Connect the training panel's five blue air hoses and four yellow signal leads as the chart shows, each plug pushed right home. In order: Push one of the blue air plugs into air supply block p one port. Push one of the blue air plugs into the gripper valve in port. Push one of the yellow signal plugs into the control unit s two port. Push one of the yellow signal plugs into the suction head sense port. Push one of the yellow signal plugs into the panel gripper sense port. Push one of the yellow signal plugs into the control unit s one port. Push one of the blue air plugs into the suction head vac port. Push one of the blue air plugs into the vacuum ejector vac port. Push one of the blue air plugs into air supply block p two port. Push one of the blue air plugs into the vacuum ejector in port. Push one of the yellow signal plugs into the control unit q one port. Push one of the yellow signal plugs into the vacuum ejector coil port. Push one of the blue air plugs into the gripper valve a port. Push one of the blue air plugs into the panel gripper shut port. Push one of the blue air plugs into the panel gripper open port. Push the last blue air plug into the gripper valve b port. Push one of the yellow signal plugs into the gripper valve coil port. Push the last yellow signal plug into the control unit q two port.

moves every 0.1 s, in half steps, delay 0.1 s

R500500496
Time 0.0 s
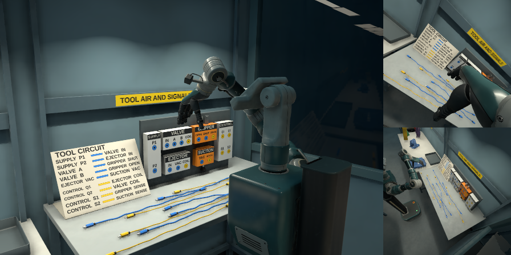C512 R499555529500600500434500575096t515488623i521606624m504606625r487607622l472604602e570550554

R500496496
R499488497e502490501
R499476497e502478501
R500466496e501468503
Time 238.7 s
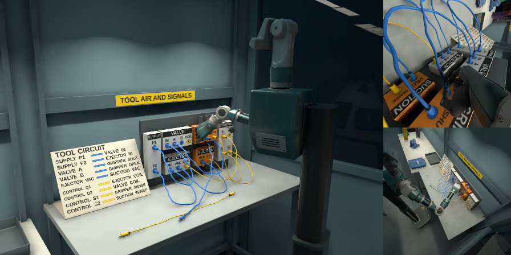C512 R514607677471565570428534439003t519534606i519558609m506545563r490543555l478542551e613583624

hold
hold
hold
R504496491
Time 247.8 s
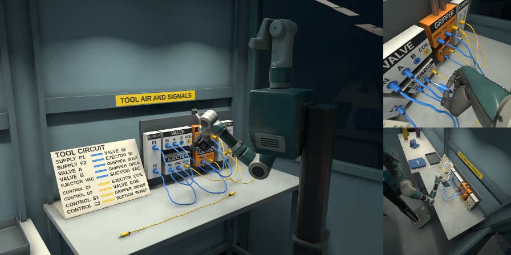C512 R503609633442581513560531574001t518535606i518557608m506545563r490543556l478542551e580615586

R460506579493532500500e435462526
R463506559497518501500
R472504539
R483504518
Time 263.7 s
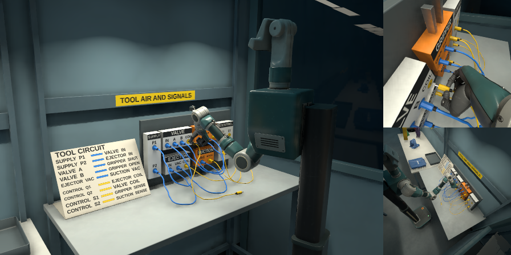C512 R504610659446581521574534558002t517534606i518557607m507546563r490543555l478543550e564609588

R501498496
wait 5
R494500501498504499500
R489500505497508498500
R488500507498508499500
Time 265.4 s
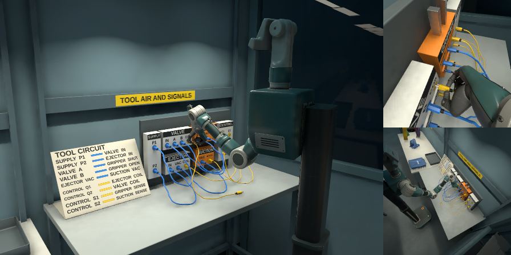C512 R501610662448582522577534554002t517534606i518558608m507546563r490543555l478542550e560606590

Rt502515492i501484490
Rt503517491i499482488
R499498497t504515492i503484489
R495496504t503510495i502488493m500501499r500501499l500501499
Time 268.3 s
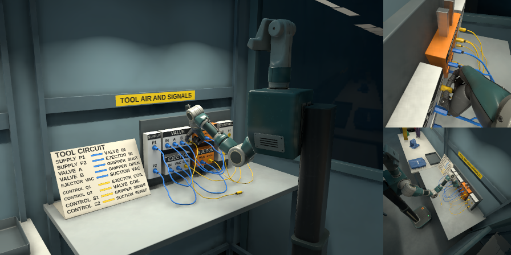C512 R499610665447582522577534554002t519534606i519558608m507545563r490543555l478542551e558604592

R502498497t500498499i500502499
R510482488t500498499i500502499
R523466472499496497500t499494500i499507500m500500502r500499502l500499501
R548464457501484488500t499494501i499508500m500499506l500500503
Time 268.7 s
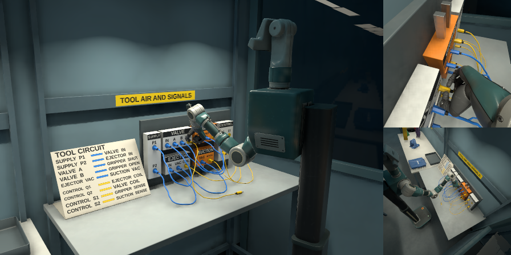C512 R500607664448582522577534554006t519531605i518560607m507545563r490543556l478542551e559604592

R572470449502470479500t499496501m500498507r500499505l500499504
R586480446503458473500t499499500m500499507l502497504e538534472
R593490446502452468500m500500505r500499507l501498504e513538437
R592504441502450465500m500501504l501499504e514540428
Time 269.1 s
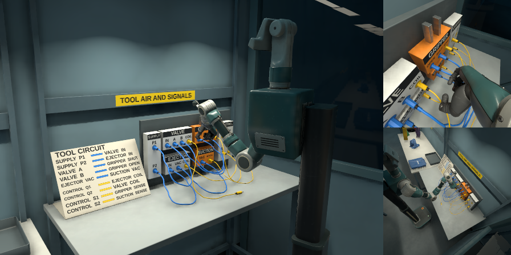C512 R516602653457589512566522572014t517526606i517568608m507543571r490541561l479539556e567609590

R590514440503450463500r500499503e535538439
R589528441503450463500r500500502e567540453
R588540443503450466500
R582554442503450466500
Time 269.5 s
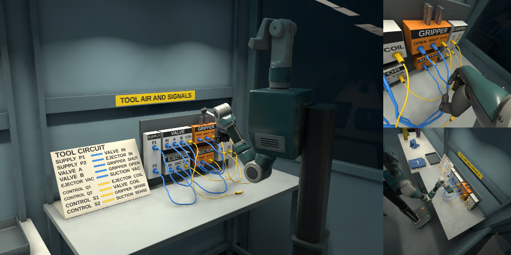C512 R536607641479598503539506592015t517526606i517568608m507544574r490540566l479539559e575617577

R576564440502450465500
R567570442502450465500
R563574445503450466500
R553576453503450466500e633488466
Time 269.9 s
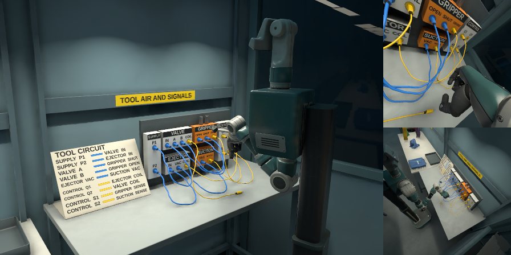C512 R553621629504600502502498600015t517526606i517568608m507544574r490541566l479539559e601623567

R541576460503450466500
R528576468503450466500
R517578475502450468500
R505584484502456472500
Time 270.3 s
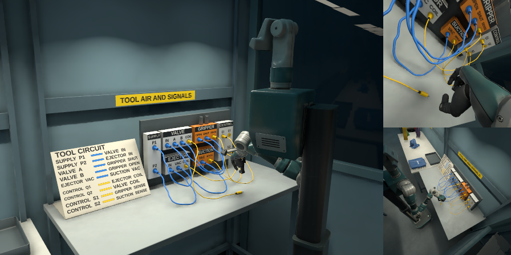C512 R562637622527596510465500594015t517526606i517568608m507544574r490541566l479539559e627619562

R496586492501464477500
R487574501501478484500
R481554507502490494500
R487528506
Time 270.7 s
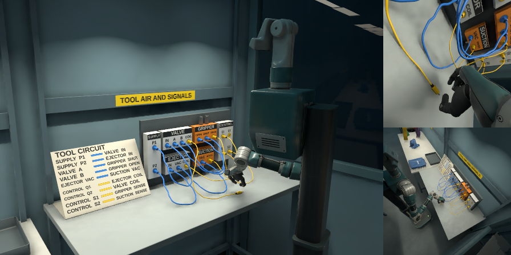C512 R561654621539590519445506584015t517526606i517568608m507544574r490541566l479539559e634616563

R494508501
hold
hold
hold
hold
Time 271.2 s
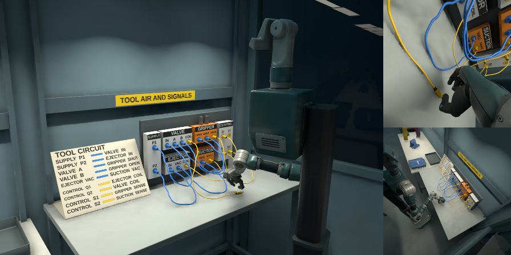C512 R560656622538590519445506583015t517526606i517568608m507544574r490541566l479539559e633617564

R498500499
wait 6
R501504496507504497500
R503508492513508494500e496502492
R504510491516508491500
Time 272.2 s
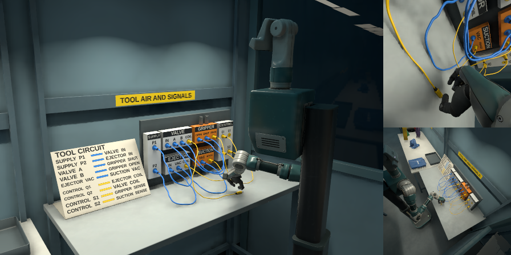C512 R560657622540589521447504585015t517526606i517568608m507544574r490541566l479539559e632617563

R504512491516508491500
R504516491514508493500
R506518492513508494500
R502520494509506497500
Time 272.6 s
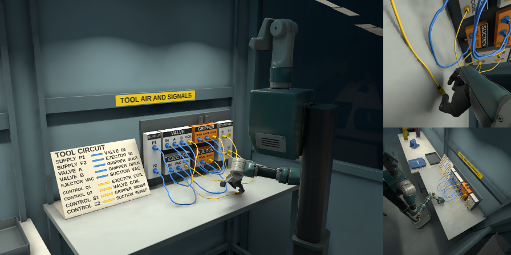C512 R561660621546584528452497588015t517526606i517568608m507544574r490541566l479539559e630618560

R501524496
R499522497
R499518497
hold
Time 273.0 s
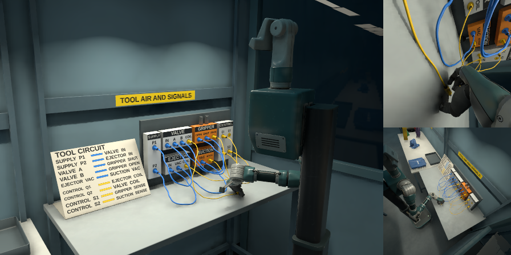C512 R562665620547583529454495589015t517526606i517568608m507544574r490541566l479539559e629619558

hold
hold
Rt502504501i501495500
Ri500495500
R500500500i500495500
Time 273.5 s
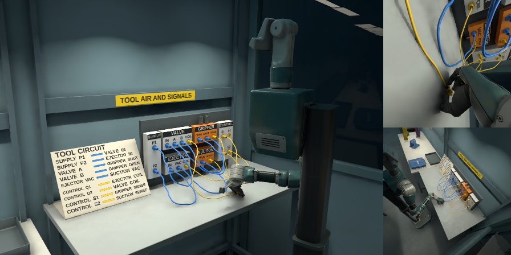C512 R561665620547583529454495589012t516527606i518565608m507544574r490541566l479539559e629619558

Rt501503500i500495500
R500500500i500495500
Rt501502500i501495500
Rt501503500i501495500
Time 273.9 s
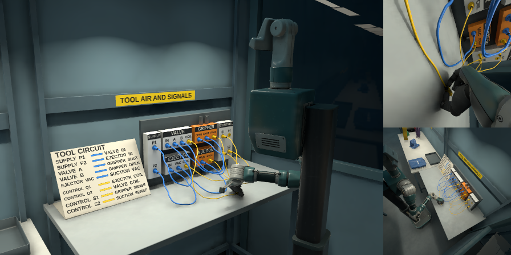C512 R561665621547583529454495588006t517531606i518560608m507544574r490541566l479539559e629619558

Rt501504500i501495500
Rt501503499i501496498r500500499
Rt502511494i502489493m500500497r500500497l500501498
R502500497t502518490i503483488l501500497
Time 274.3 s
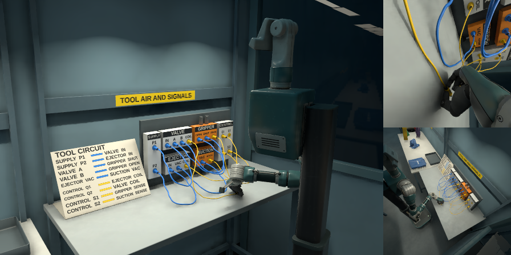C512 R561665621547583529454495589003t517533606i519558608m507544574r490541566l479539559e629619558

R499496497t502519489i503482487m500500497r500500497l501500497
R499494497i503482488m500500497r500500497l501501498
R498492499t501514492i502485491m500500497l500500498
R501490498t501509495i501489494m500500497r499500497l500500498
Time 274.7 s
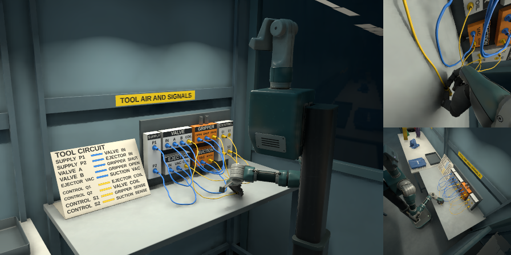C512 R561664620547583529454495589002t517534606i519558608m507544570r491541562l479540555e629619558

Rm500500497l500500498
Rm500500497r500501497l500501498
Rm500500497r500501497l500501498
hold
